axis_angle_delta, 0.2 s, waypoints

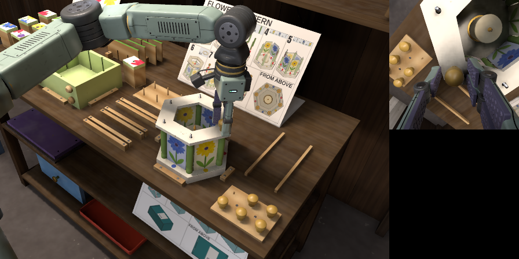R 533 -448 164, 0 0 -100, 92 38 0, 38. Camera -140 -526 701, 75 17 -64, 25 -97 4

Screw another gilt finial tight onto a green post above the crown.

position: 0.0 0.0 1.3; rotation: -0.02 -0.02 1.00 0.3
